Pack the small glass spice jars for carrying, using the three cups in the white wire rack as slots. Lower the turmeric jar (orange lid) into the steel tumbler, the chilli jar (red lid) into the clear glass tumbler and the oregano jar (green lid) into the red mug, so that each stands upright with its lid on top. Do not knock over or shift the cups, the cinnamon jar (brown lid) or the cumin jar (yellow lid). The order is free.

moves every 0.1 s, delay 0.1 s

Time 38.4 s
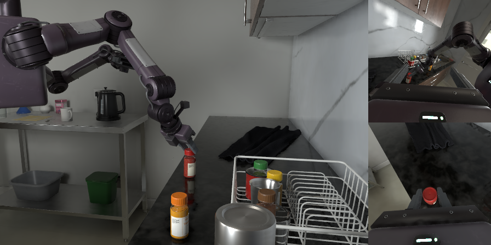C510 R507576518546573550574500432038e442468521 L448499577546507411414476454110e345520626

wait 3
R500489495
R502477490500501500500e498486496
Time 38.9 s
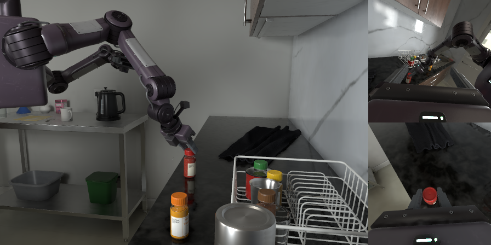C510 R507576518546573550574501432038e442468520 L448499577546507411414476454110e345520625

R507469478500506499500e498480493
R511466466500511499500
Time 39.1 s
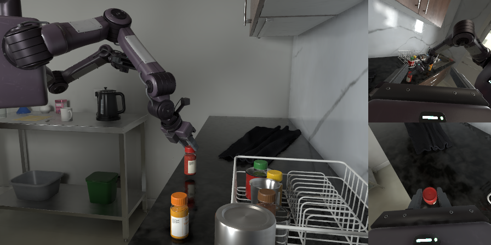C510 R508570515547573549572500431038e441463519 L449499577546507411414476454110e345521626

R514467457500513500500
R515471454500514500500
